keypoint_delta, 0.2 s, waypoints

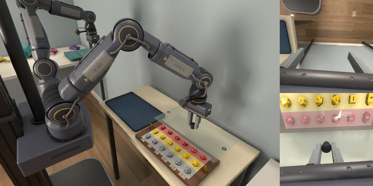R 223 494 581, 1 100 0, -65 0 76, 23. L -313 324 1129, 0 100 0, -53 0 85, 110. Base. Camera 1363, -1 49 87, 100 2 0

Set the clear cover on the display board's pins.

R431500450483500517513500483 L499501500501500501501500501 B500500500
